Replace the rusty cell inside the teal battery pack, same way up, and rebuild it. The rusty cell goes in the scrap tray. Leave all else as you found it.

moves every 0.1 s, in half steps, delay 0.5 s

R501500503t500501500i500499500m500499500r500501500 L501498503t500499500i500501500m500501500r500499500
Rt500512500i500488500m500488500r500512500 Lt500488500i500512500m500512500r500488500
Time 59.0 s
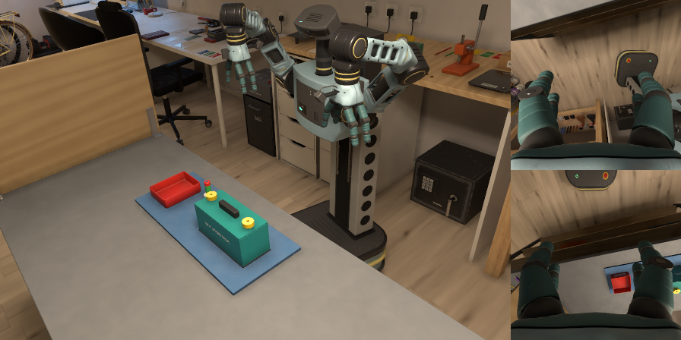C532 R479625582500600500545500411112t519434631i519566631m481566631r481434631e499602648 L549629492500600500455500589112t519566631i519434631m481434631r481566631e601604539

hold
R502498504t500511500i500489500m500489500r500511500 Lt500489500i500511500m500511500r500489500
Rt500510499i500490499m500490499r500510499 Lt500489500i500511500m500511500r500489500
Rt500511500i500490500m500490500r500510500 Lt500489500i500511500m500511500r500489500
Rt500511500i500489500m500489500r500511500 Lt500489500i500511500m500511500r500489500
Rt500512500i500489500m500489500r500511500 Lt500489500i500511500m500511500r500489500
Rt500512500i500489500m500489500r500511500 Lt500489500i500511500m500511500r500489500
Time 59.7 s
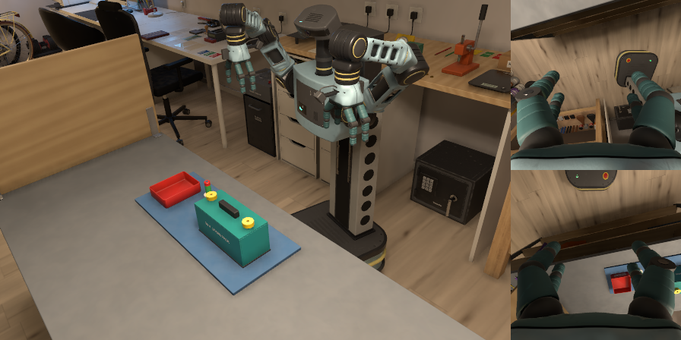C532 R478625582500600501545501411095t519445631i519556632m481556632r481444632e498602648 L549629492500600500455500589095t519555631i519444631m481444631r481556631e601604539

Rt500512500i500489500m500489500r500511500 Lt500489500i500511500m500511500r500489500
Rt500512500i500489500m500489500r500511500 Lt500488500i500511500m500511500r500489500
R501500506t500512500i500488500m500488500r500512500 L501498506t500488500i500512500m500512500r500488500
R503500507t500511500i500488500m500488500r500512500 L503498507t500488500i500512500m500512500r500488500
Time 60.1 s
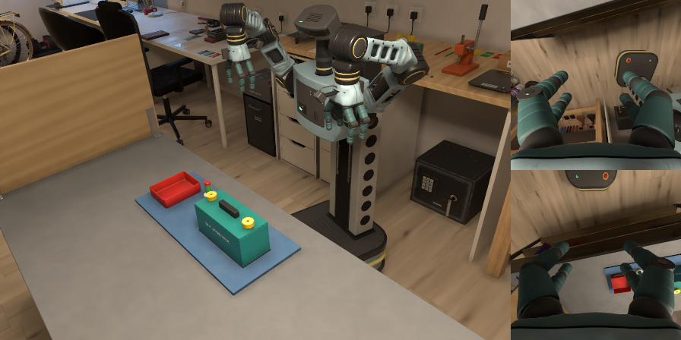C532 R479625582500600501545501411071t519457631i519545631m481545631r481455631e499602648 L549629492500600500455500589071t519543631i519455631m481455631r481545631e601604539

Rt500506500i500488500m500488500r500512500 Lt500494499i500512499m500512499r500488499
R501498506t500504500i500494500m500494500r500506500 Lt500496499i500506499m500506499r500494499
Ri500497499m500497499r500503499 Lt500498499
Rt500506499i500493498m500493498r500507498 Lt500493498i500508497m500508497r500492497
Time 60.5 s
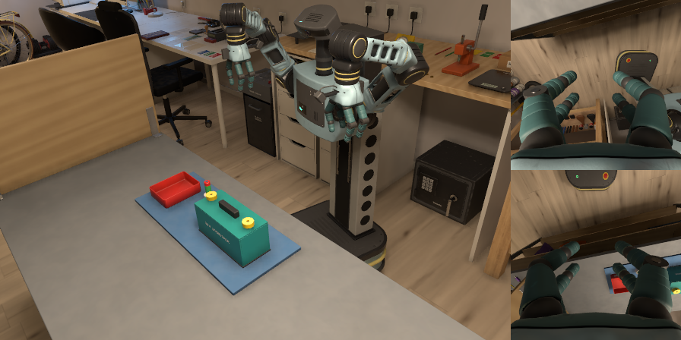C532 R479625582500600501545501411044t519472631i519532632m481532632r481468632e499602648 L549629492500600500455500589045t519529632i519468632m481468632r481532632e601604539

Rt500500499i500498500m500498500r500502500 Lt500499500i500502500m500502500r500498500
Rt500499500i500499500m500499500r500501500 L501496503t500494498i500511497m500511497r500489497
R502492504e496496499 L501490503t500502501i500499501m500499501r500501501e498492499
R502482504e496484499 L501480503t500503501i500498501m500498501r500502501e498482499
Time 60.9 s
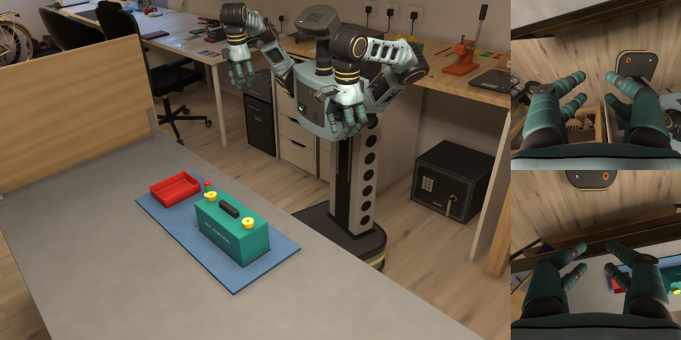C532 R479625582500600501545500411024t519480631i519521632m481521632r481479632e499602649 L550629493500600500455500589025t519520631i519479631m481479631r481521631e602604540

R502466504e496470499 L501466503i500495502m500495502r500505502e500466500
R501454503e499458497 L502452504t500502501e498456499
R501440503e501454491 L502440504e496446499
R501436503e502452489 L502434504e494444498
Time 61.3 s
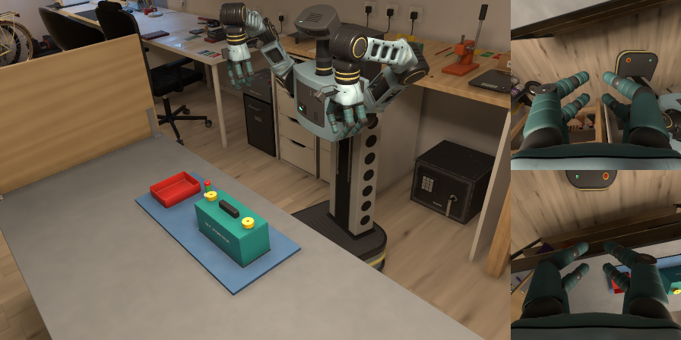C532 R479625582500600501545501411020t519482631i519518631m481518631r481482631e498602649 L549628493500600500455500589014t519515629i519485629m481485629r481515629e602604540

R501436503e502452489 L501436503e494444498
R501442503e502450494 L501440503e496446499
R502444504e501448496 L501444503e498446499
R502446504e499448497 L501444503e498446499
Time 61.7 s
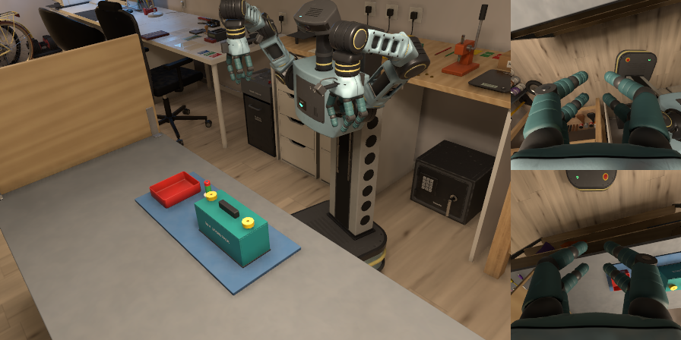C532 R479619582500600501545500411022t519481631i519519631m481519631r481481631e498598649 L549623493500600500455500589021t519519631i519481631m481481631r481519631e601600540

R502444504e499448497 L501444503e498446499
R502446504e499448497 L501444503e498446499
R501448503e500446500 L502448504e501448498
R501448503e501446498 L502446504e500446500
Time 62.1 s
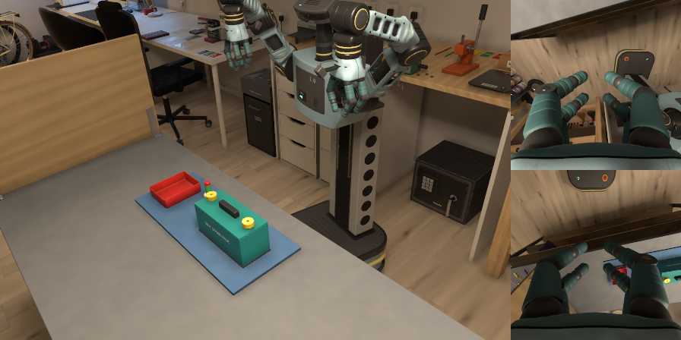C532 R479608582500600501545500410022t519481631i519519631m481519631r481481631e498589648 L549612493500600500455500589022t519519631i519481631m481481631r481519631e601590540

R501444503e499448497 L502444504e500446500
R502444504e499448497 L501442503e498446499
R502446504e500446500 L501446503e498446499
R501446506e500446500 L501444503e498446499
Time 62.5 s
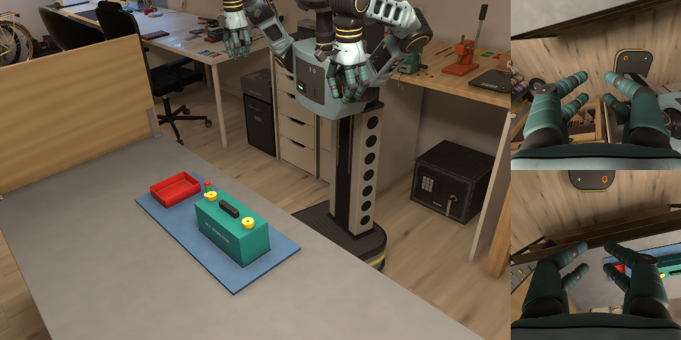C532 R479599582500600501545500411022t519481631i519519631m481519631r481481631e498580648 L549603492500600500455500589022t519519631i519481631m481481631r481519631e600581540

R501448503e500446500 L502448504e501448498
R502454504e497444505 L502454504e504450498
R502468504e497452508 L501468506e507460497
L501482503
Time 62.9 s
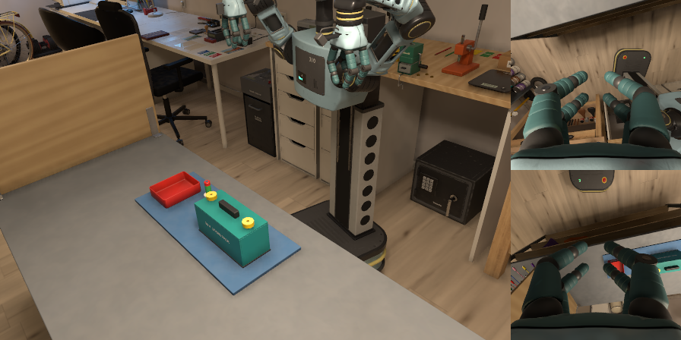C532 R479590582500600501545500411022t519481631i519519631m481519631r481481631e498571648 L550593492500600500455500589022t519519631i519481631m481481631r481519631e601572540

hold
L501496503
hold
hold
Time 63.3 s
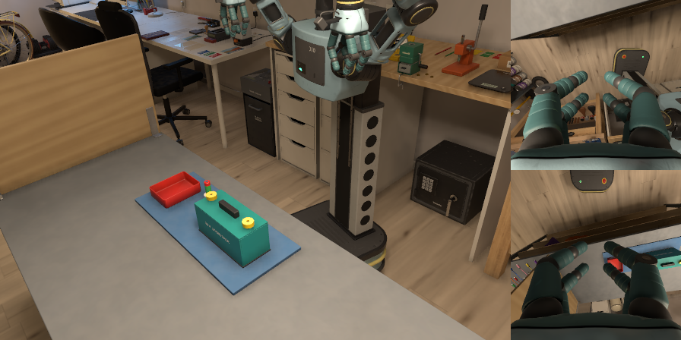C532 R479581582500600501545501411022t519481631i519519631m481519631r481481631e498561648 L550585493500600500455500589022t519519631i519481631m481481631r481519631e601563540

hold
hold
B503504502
B507512504
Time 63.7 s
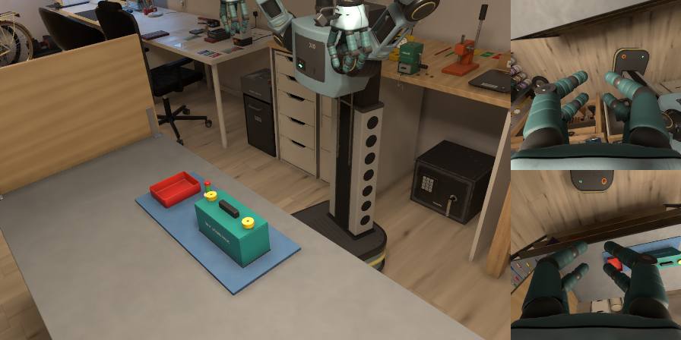C532 R479580582500600501545500411022t519481631i519519631m481519631r481481631e498557649 L549584492500600500455500589022t519519631i519481631m481481631r481519631e602560539

B513521507
R500500493 B518529510
B524537513
B528544516
B531550518
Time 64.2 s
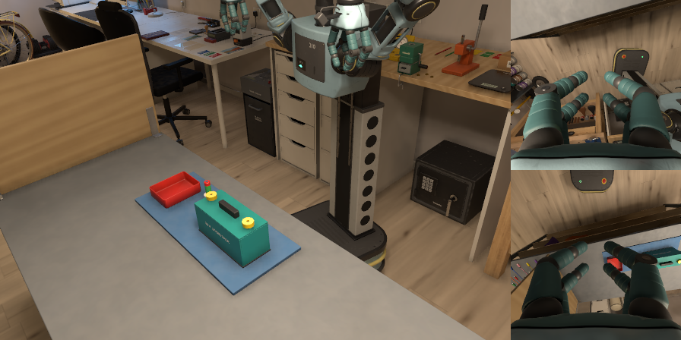C532 R479580582500600500545500411022t519481631i519519631m481519631r481481631e498557649 L550583492500600500455500589022t519519631i519481631m481481631r481519631e602560539

B533554520
B536558520
B537560521
B538562522
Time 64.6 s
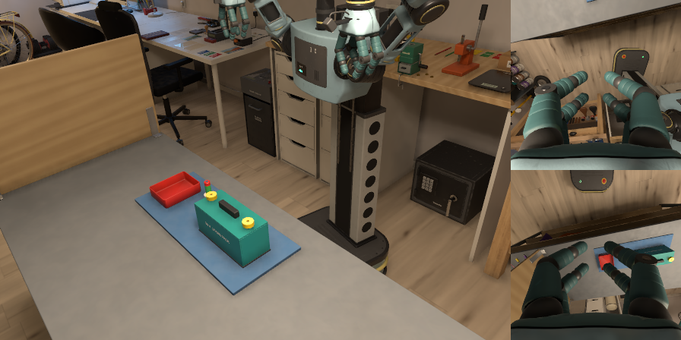C532 R479580564500600500548500412022t519481631i519519631m481519631r481481631e496558633 L553584476500600500452500588022t519519631i519481631m481481631r481519631e603560527

B538561522
B537560522
B535557520
B533553519
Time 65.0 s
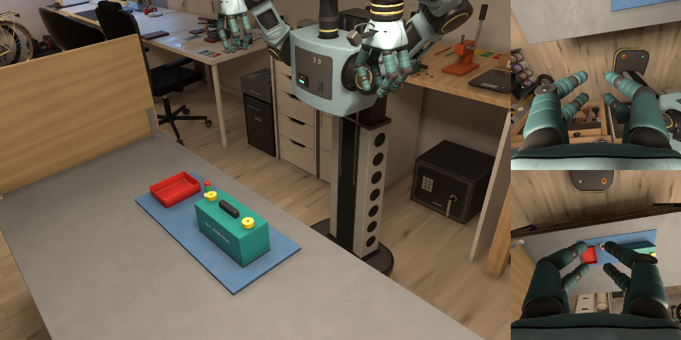C532 R481580532500600501553500415022t519481631i519519631m481519631r481481631e495558604 L560584449500600500447500585022t519519631i519481631m481481631r481519631e607560504

B530547517
B526541515
B521534512
B516526509
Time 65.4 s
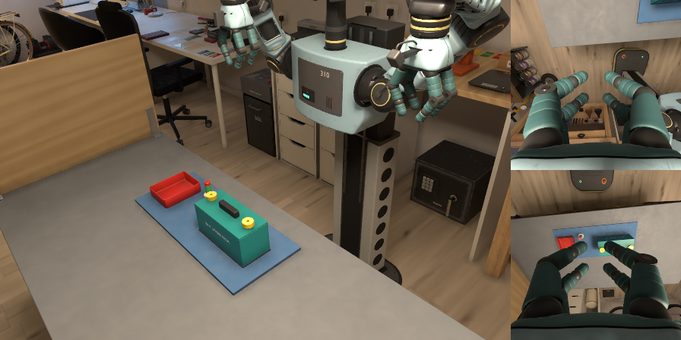C532 R486580497500600501558501418022t519481631i519519631m481519631r481481631e494558570 L569584419500600500442500581022t519519631i519481631m481481631r481519631e613560477

B511517506
B506508503
hold
hold
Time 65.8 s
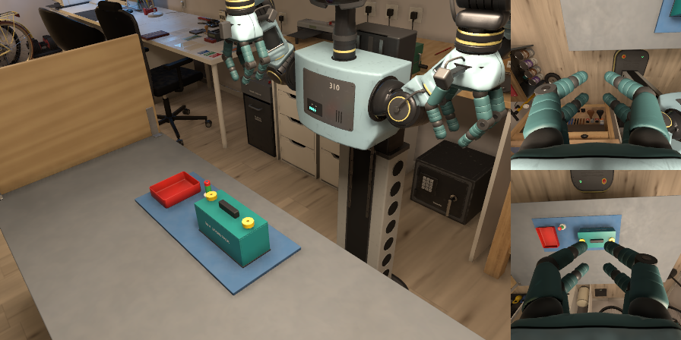C532 R491580471500600501562501421022t519481631i519519631m481519631r481481631e496557544 L578584397500600500438500579022t519519631i519481631m481481631r481519631e619560456

hold
hold
hold
hold
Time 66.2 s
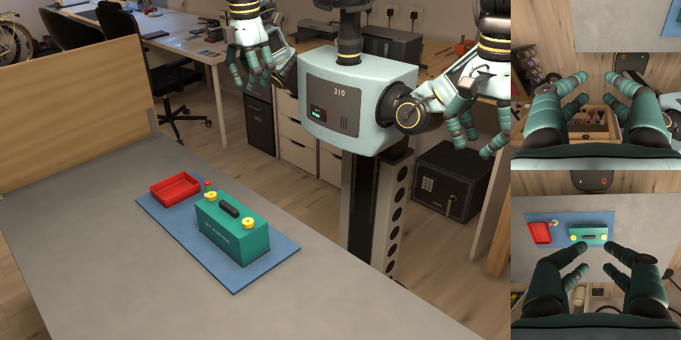C532 R493580463500600501563501422022t519481631i519519631m481519631r481481631e496557533 L581584390500600500437500578022t519519631i519481631m481481631r481519631e622560448

hold
hold
hold
hold
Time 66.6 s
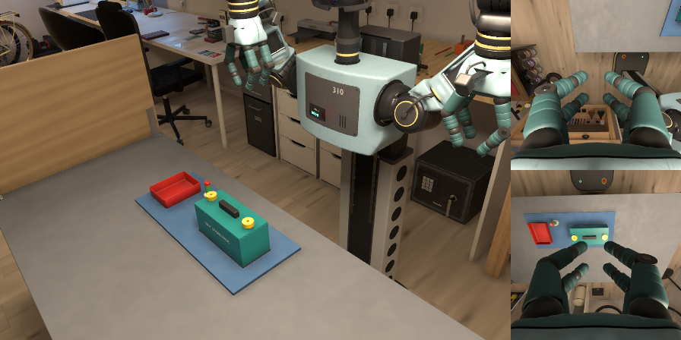C532 R492580464500600501563500422022t519481631i519519631m481519631r481481631e497558533 L581584391500600500437500578022t519519631i519481631m481481631r481519631e621560448

hold
R483530508500530500500e472498517
R464562514500562500500e442502533
R443594520500596500500e416510545
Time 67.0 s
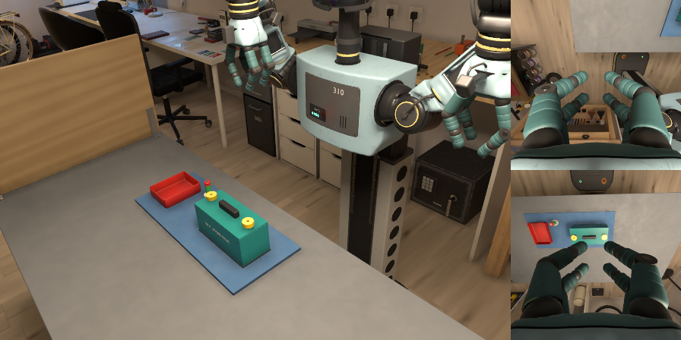C532 R492580463500600501563500422022t519481631i519519631m481519631r481481631e497557533 L581584391500600500437500578022t519519631i519481631m481481631r481519631e621560448

R434610523498614499500e413518547
R429618522497624501500e416524542
R429622522499626502500e424530538
R429622522500626500500e433532532
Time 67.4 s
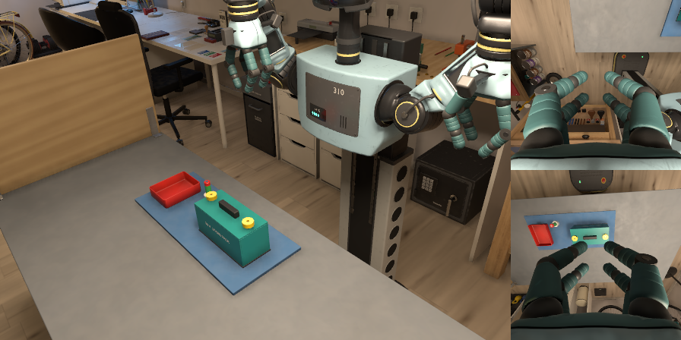C532 R491582463500600501556501417022t519481631i519519631m481519631r481481631e496557533 L581584390500600500437500578022t519519631i519481631m481481631r481519631e621560448

R429622522500626500500e436538527
R428622524498628499500e444538522
R429620522499626502500e449544519
R437610522500614500500e459538514
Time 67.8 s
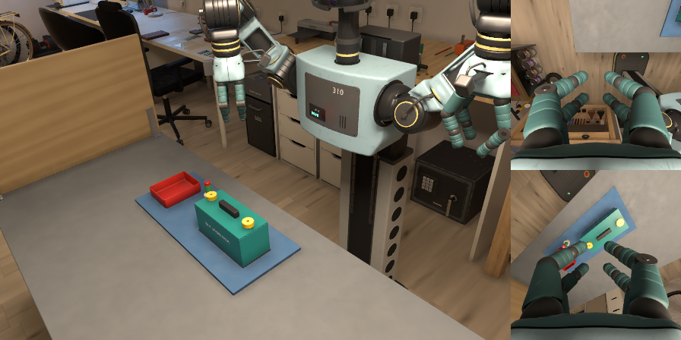C532 R480601467500600500494500400022t519481631i519519631m481519631r481481631e482559541 L580584391500600500437500578022t519519631i519481631m481481631r481519631e621560448

R449592519500594500500e462540510
R468558512500562500500e474528506
Re483518503
R495506504499510502500
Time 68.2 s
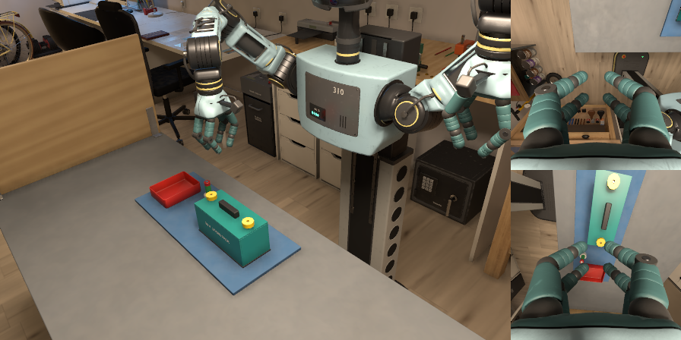C532 R468622470500600500428501431022t519481631i519519631m481519631r481481631e470565546 L581584391500600500437500578022t519519631i519481631m481481631r481519631e622560448

hold
hold
hold
hold
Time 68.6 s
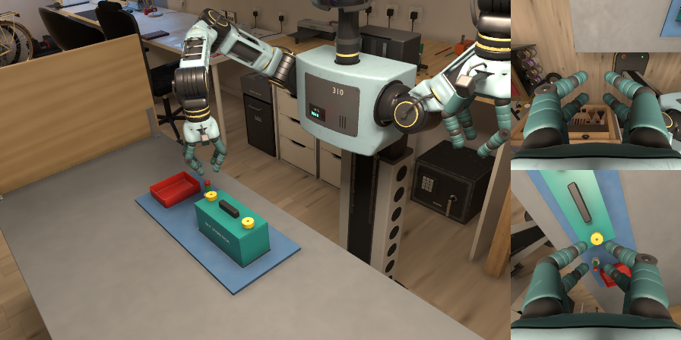C532 R459637472500600501403501475022t519481631i519519631m481519631r481481631e464572548 L580584391500600500437500578022t519519631i519481631m481481631r481519631e622560448

L498500503
L491506503501502506500
L474518502504506515500
L456534501507510529500e513520485
L430548503512514542500e519528479
L404558510517516557500e525536474
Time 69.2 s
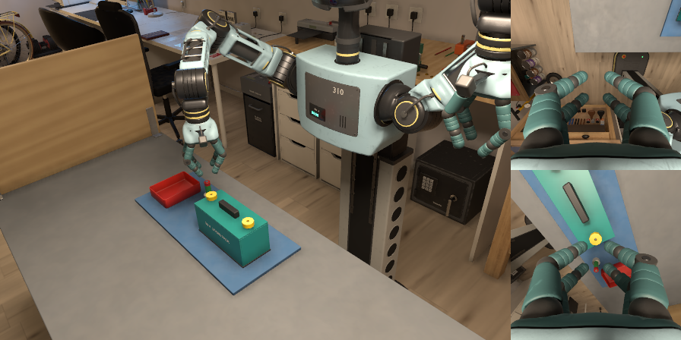C532 R459637472500600500403500477022t519481631i519519631m481519631r481481631e463573548 L581584391500600500437500578022t519519631i519481631m481481631r481519631e622560448

L376556522523518573500e531548465
L353548538531514586500e535562459
L336528553542508598500e534576453
L327502567555500607500e533588448
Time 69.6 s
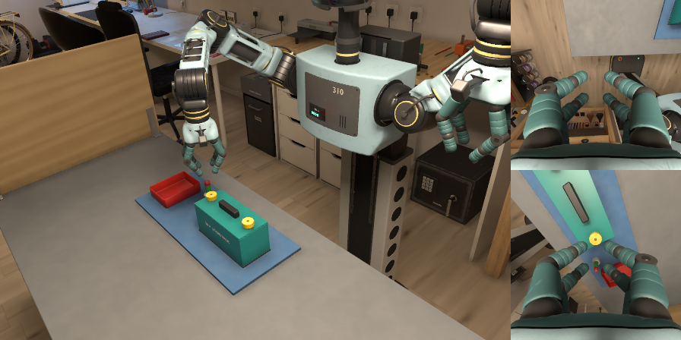C532 R459637472500600500403500477022t519481631i519519631m481519631r481481631e463573548 L577587391493600502439494579022t519519631i519481631m481481631r481519631e623561446

L327472574570490610500e528602444
L339444570587480610500e520614441
L357426551608470604500e509624441
L379430515624460591500e494632441
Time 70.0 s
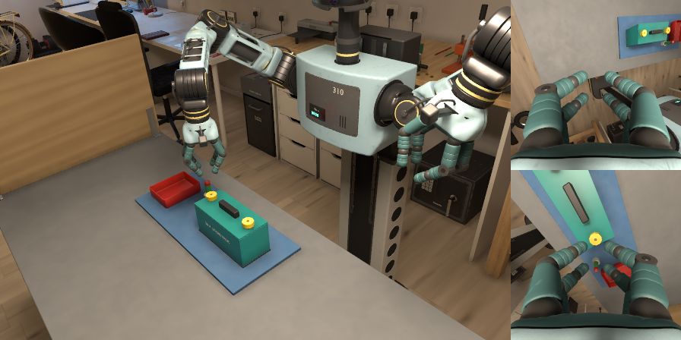C532 R459637472500600500403500477022t519481631i519519631m481519631r481481631e463573548 L557596393458589517455464582022t519519631i519481631m481481631r481519631e627568441

L395462473637454569500
L403520439642454540500
L396592432640460508500
L383660459634474477500e431618456
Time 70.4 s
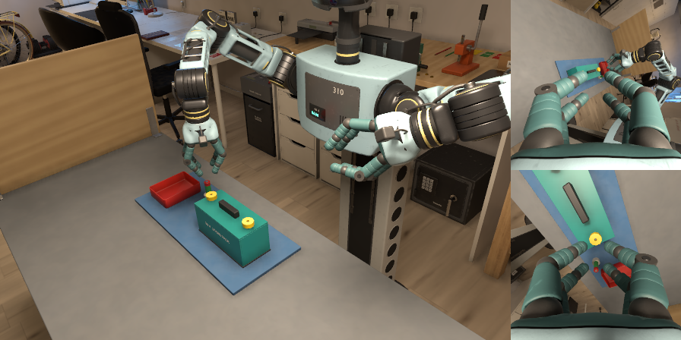C532 R459637472500600500403500477022t519481631i519519631m481519631r481481631e463573549 L527593405416538539490419558022t519519631i519481631m481481631r481519631e632583432

L368712517624494449500e415606462
L360742601616520424500e400592466
L364744690608550404500e374580468
L387710757599572393500e353554471
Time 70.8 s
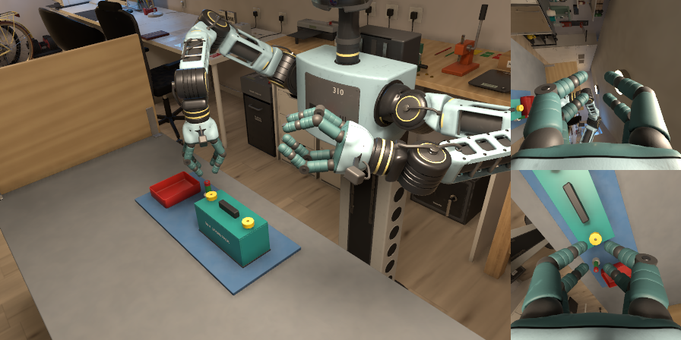C532 R459637472500600500403500477022t519481631i519519631m481519631r481481631e463573549 L508583403406473519526404490022t519519631i519481631m481481631r481519631e630605423

L423652767582578389500e339518473
L460592717560562386500e338480480
L488550646534536385500e346448488
L506522584511512387500e360420497
